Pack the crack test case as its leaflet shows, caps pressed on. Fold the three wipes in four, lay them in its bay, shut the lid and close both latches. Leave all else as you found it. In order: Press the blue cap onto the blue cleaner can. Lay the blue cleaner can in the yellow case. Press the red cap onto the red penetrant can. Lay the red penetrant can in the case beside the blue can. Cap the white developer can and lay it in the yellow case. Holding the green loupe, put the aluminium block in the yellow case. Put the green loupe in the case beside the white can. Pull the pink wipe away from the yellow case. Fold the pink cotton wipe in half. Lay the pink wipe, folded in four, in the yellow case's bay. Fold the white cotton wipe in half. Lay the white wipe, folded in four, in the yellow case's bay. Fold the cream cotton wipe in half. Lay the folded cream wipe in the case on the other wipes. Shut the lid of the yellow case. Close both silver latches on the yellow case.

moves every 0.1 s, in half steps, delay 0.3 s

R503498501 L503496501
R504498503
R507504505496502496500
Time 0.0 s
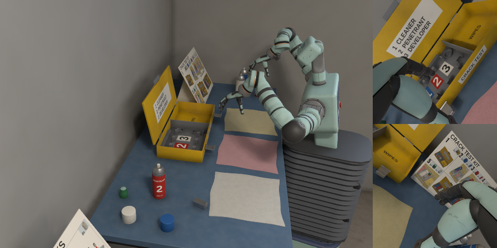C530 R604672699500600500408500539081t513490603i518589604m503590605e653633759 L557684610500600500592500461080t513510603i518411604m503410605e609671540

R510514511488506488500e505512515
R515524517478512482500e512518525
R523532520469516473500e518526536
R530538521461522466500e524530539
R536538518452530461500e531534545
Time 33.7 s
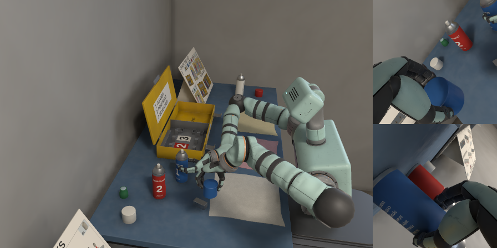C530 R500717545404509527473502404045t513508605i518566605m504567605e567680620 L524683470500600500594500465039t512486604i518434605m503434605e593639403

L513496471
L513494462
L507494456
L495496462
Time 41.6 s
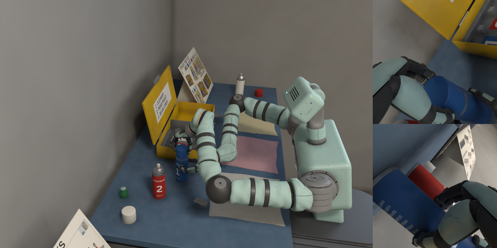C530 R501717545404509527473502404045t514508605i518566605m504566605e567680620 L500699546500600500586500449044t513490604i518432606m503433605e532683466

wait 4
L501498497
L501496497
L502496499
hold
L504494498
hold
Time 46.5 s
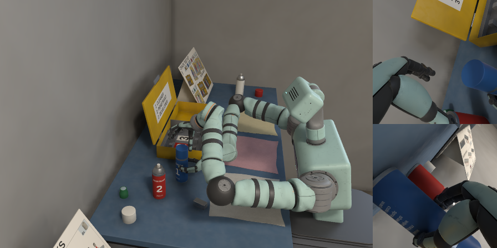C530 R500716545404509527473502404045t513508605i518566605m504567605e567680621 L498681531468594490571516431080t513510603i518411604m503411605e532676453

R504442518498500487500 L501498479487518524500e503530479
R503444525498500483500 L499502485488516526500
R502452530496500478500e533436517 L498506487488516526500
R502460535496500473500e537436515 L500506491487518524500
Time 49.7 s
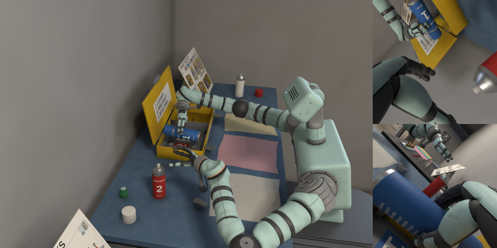C530 R499710599498591458484458410045t512508604i517566605m504566605e571692625 L491689517402509518482500402080t513510603i518411604m503411605e547698417

R504494496502500499500
R505494497
hold
hold
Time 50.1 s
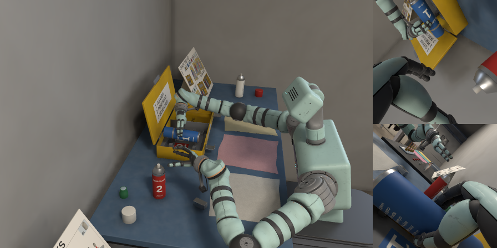C530 R499712599501590457484458411045t512508604i517566605m504566605e569692623 L491688517402509518482500402080t513510603i518411604m503411605e547698417

hold
R506494495
hold
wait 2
R503500496
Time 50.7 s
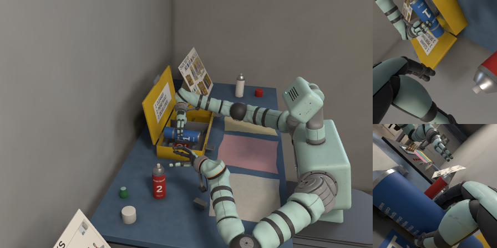C530 R499711599501590457484458411045t512508604i517566605m504566605e570692623 L491688517402509518482500402080t513510603i518411604m503411605e547698417

R503504492499500498500
R503510487
R502516486499500498500e488516479
R500520487500500496500e484518472
R501522484500500496500e485516474
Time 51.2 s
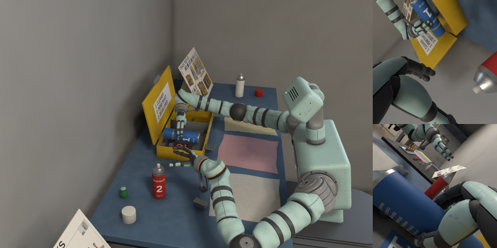C530 R499713597502590457483458411045t512508604i517566605m504566605e569693622 L491688517402509518482500402080t513510603i518411604m503411605e547698417

R501522484e487516478
R501522488499500498500e489516478
R503526492e489516478
R503524492e490514480
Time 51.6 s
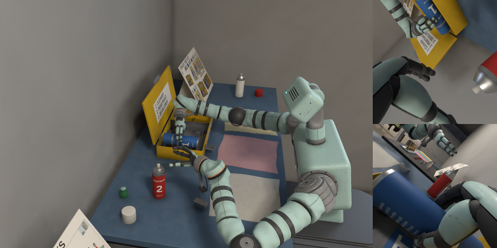C530 R498719594504590456482458411045t512508604i517566605m504566605e567698618 L491688517402509518482500402080t513510603i518411604m503411605e547698417

R504512494
hold
hold
hold
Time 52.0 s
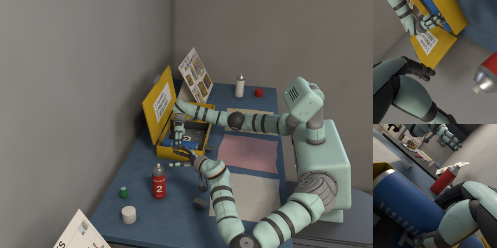C530 R497725593505590456482457411045t512508604i517566605m504566605e567702616 L491688517402509518482500402080t513510603i518411604m503411605e547698417

hold
R504496500
R506500499
R506502499
R504502500
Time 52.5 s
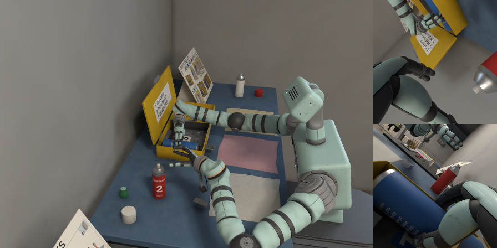C530 R497725593505590456482458411045t512508604i517566605m504566605e567702616 L491688517402509518482500402080t513510603i518411604m503411605e547698417

R504502498
R505502497
R506502499
R504502500
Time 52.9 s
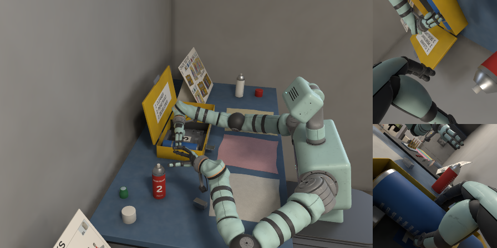C530 R497726593505590456482458411045t512508604i517566605m504566605e567703616 L491688517402509518482500402080t513510603i518411604m503411605e547698417

R504504500
R505504497502500499500
R505502497
R506500499
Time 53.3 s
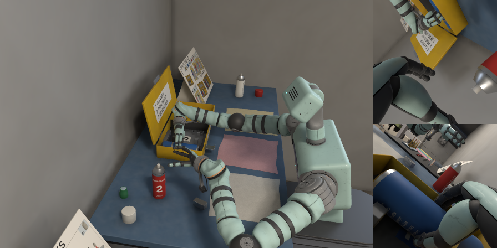C530 R498728593505590456482458411045t512508604i517566605m504566605e567703615 L491688517402509518482500402080t513510603i518411604m503411605e547698417

R504498500
R504498500
hold
hold
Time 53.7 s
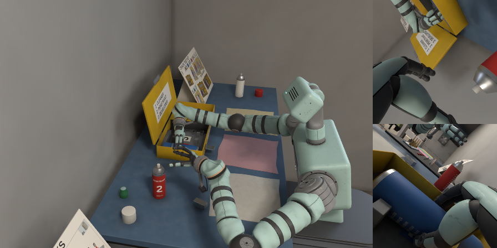C530 R498729594505590457482458411045t512508604i517566605m504566605e567704615 L491688517402509518482500402080t513510603i518411604m503411605e547698417

hold
L503496501e497470495
Le497440490
Le498432492
Le499432494
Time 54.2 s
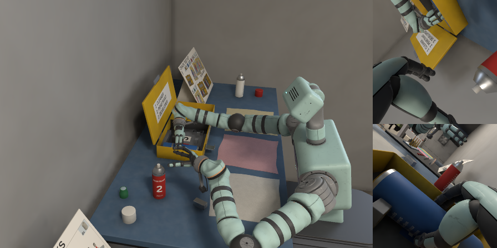C530 R498729593505590457482458411045t512508604i517566605m504567605e567704615 L491688517402509518482500402080t513510603i518411604m503411605e547695417

Le500436500
Le501442502
Le500460504
hold
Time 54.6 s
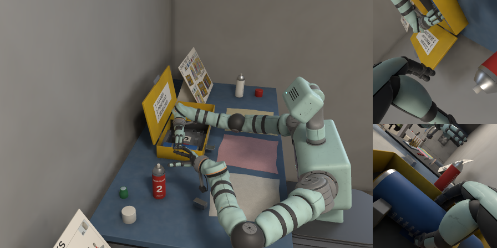C530 R498729594505590457482458411045t512508604i517566605m504567605e567704615 L492688517402509517482500402080t513510603i518411604m503411605e547680415

hold
L502496499
hold
R504496500t505535491i501478495m499489498
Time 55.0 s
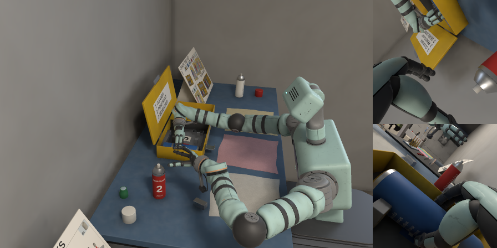C530 R498729594505590457482458411045t512508604i517566605m504567605e567704615 L491688517402509518482500402080t513510603i518411604m503411605e547675416

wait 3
Rt503527495i499483496m500491498
Rt501509499i500494499m500497499
Rt500499500i500501500m500501500
Rt500499500i500501500m500501500
Rt500498500i500501500m500502500
Rt500498500i500502500m500502500
Rt500495500i500505500m500506500
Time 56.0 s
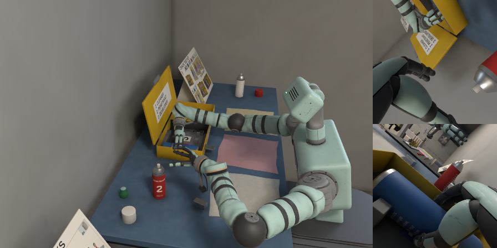C530 R498729594505590457482458411049t512507604i518568605m503568605e567704615 L491688517402509518482500402080t513510603i518411604m503411605e547675415

Rt500496500i500507500m500506500
Rt501498500i500505500m501504500
R504496496t501501500i500501500
R504496496m501503500
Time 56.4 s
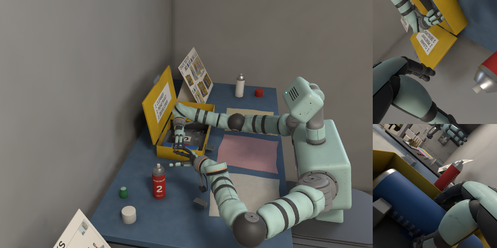C530 R498729594505590457482458411057t512503604i518573605m503572605e567704615 L491688517402509518482500402080t513510603i518411604m503411605e547675415

Rt500502500
Rm500504500
hold
Rm500505500
hold
R505494497
R505490497m501505500
R507484501m501505500
R509476505
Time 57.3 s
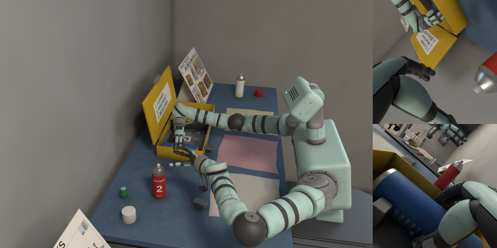C530 R498729594505590457482458411057t513504604i518574605m503573605e567704615 L491688517402509518482500402080t513510603i518411604m503411605e547675415

R512468510m500504500
R514462515503502501500m499500500
R519460515504504500500m499497500
R523458520507506501500
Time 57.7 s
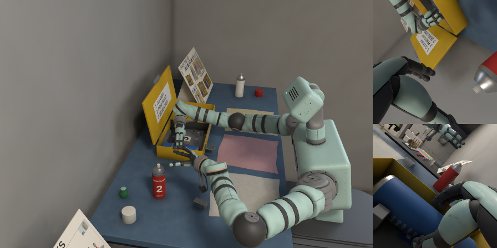C530 R499725595505590457482458411059t513504604i518574605m504578605e568703617 L491688517402509518482500402080t513510603i518411604m503411605e547675415

R529454523509510500500m500497500
R538452523512514501500
R544450525516516501500
R546450526518518500500
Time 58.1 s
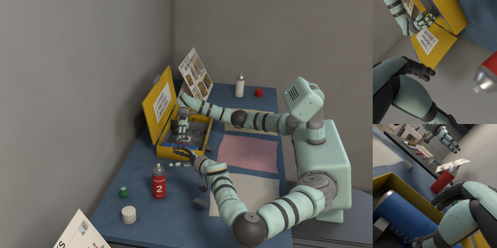C530 R503716600503592462477463410058t513504604i518574605m503575605e573702625 L491688517402509518482500402080t513510603i518411604m503411605e547675415

R547452528519522497500 L502502499
R547456528517524498500t500497500i500503500m500502500 L500508500
R546462526514526497500t500492500i500508500m500508500 L499514498
R544466525513528496500t500487499i500511500m500514500 L499524498
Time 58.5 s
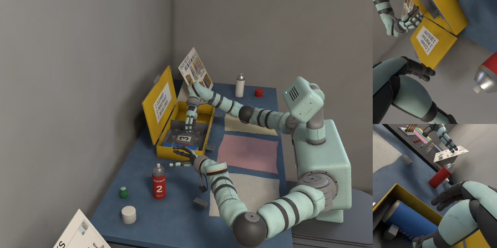C530 R513706606498597475464476410057t513504604i518574605m503574605e585700636 L492689517402509518482500402080t513510603i518411604m503411605e547675415

R542470526511528495500t500488499i500510500m500513500 L497534499
R541476524509528496500t500492499i500507499 L496542500503500501500
R538480523507530496500i500504499 L496544500
R538482523506530495500 L495544498
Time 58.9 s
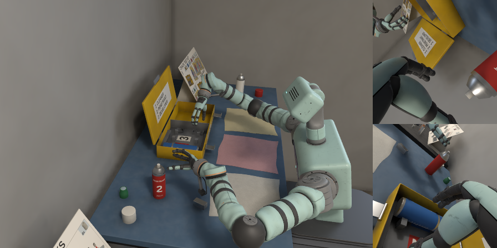C530 R522699613496599486445487418080t513493604i518585605m503586606e597695644 L491695517402509518482500402080t513510603i518411604m503411605e547680416

R538480523506530495500 L494542501
R538482523507532496500 L494538501
R538482523507532496500 L491534500
R536482522504530496500e545474509 L489530501
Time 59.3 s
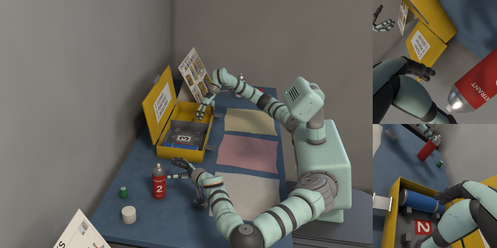C530 R530695619497600493426493433081t513490603i518589604m503589605e609690650 L489705517402509518482501402080t513510603i518411604m503411605e546689417

R532486520504530496500e541476506 L487522502
R529488519504532496500e540474505 L485516501
R528490515504532498500e541474502 L483514502
R524490513502532499500 L481510503
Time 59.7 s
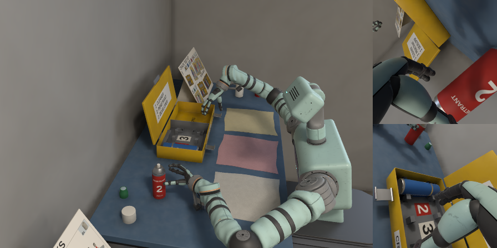C530 R538692624498600498412497452081t513490603i518589604m503589605e621683652 L486712518402509518482501402080t513510603i518411604m503411605e546695418

R521494512502532499500 L483508502
R519496511502532499500 L483508502
R516496510500532500500 L485504501
R516496510500532500500 L489502501
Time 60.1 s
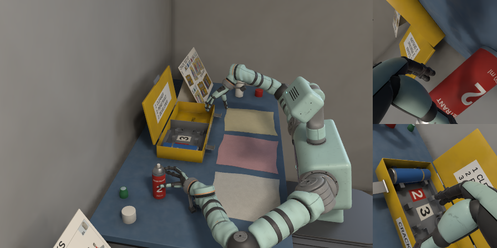C530 R542691627499600500403499475081t513490603i518589604m503589605e629678652 L482715519402509518482501402080t513510603i518411604m503411605e545698420

R518496509499532498500 L494500501
R518498509499532498500 L497500499
R518498509500532500500 L499498498
R516496510502532499500
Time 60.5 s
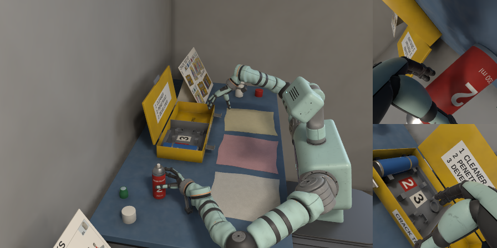C530 R545691630499600500400499500081t513490603i518589604m503589605e633676652 L479717519402509518482501402080t513510603i518411604m503411605e545699422

R514496506502526499500
R511496504500520500500
R508498503500514500500
R505496502500508500500
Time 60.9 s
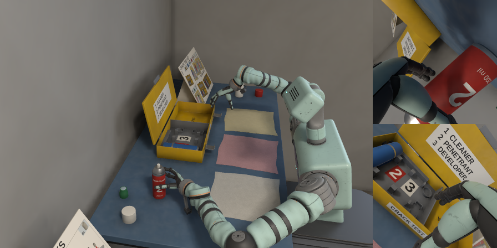C530 R548691632499600500403499523081t513490603i518589604m503589605e636675652 L478717519402509518482501402080t513510603i518411604m503411605e545699422

R504496500
hold
hold
Lt500494501i499505501m501506500
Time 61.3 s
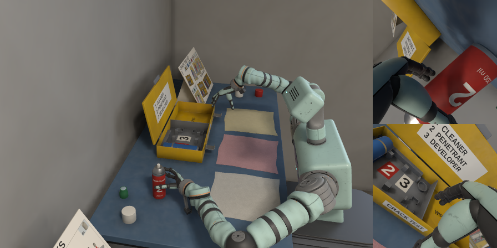C530 R549691633499600500405500530081t513490603i518589604m503589605e636675652 L478717519402509518482501402080t513510603i518411604m503411605e545699422

hold
Lt500494501i500505500m500506500
Li500501499m500506500
Li500498499m500506501
Lt500498500i500497498m500506500
Lm500505500
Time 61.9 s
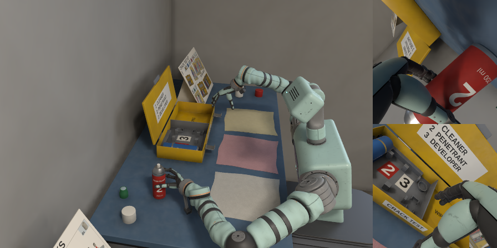C530 R549691633499600500405500530081t513490603i518589604m503589605e636675652 L478717519402509518482501402074t513505604i517420607m504417605e545699422

Lt500498499m500505500
Lt500496500i500492498m500505501
Lt500495500m500505500
Lt500495500m500505500
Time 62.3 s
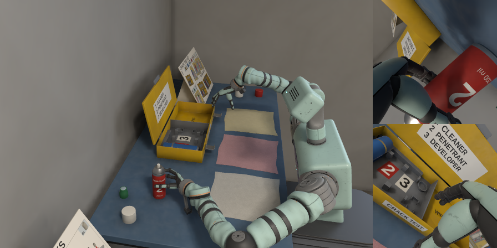C530 R549691633499600500405500530081t513490603i518589604m503589605e636675652 L478717519402509518482501402067t513502605i517421607m504424605e545699422

Lt500496500m500505500
Lt500496500m500505500
Lt500496500m500505500
Lt500496500m500499500
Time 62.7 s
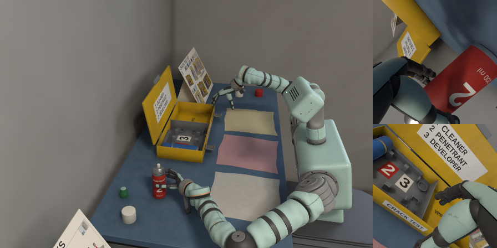C530 R549691633499600500405500530081t513490603i518589604m503589605e636675652 L478717519402509518482501402063t513497605i517413605m504430605e545699422

Lt500499500
Lt500489500i500507502m500505499
Lt501477497i500516503m500510498
Lt502467493i500523503m500514497
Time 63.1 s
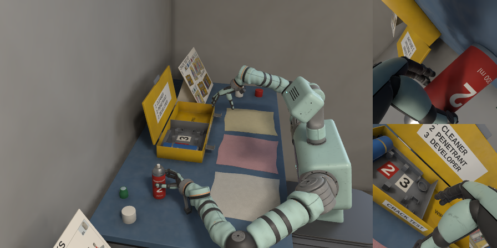C530 R549691633499600500405500530081t513490603i518589604m503589605e636675652 L478717519402509518482501402059t513494605i517413605m504431606e545699422

Lt502470493
Lt502472492i500514499m500521495
Lt502472492
hold
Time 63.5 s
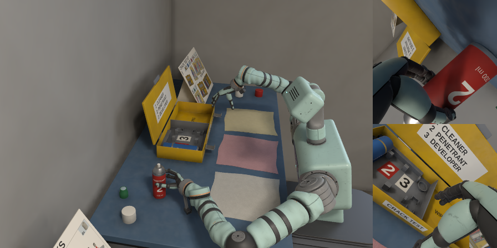C530 R549691633499600500405500530081t513490603i518589604m503589605e636675652 L478717519402509518482500402046t513487605i517428608m503429606e545699422

Lt502471492i500510499m501520495
hold
hold
hold
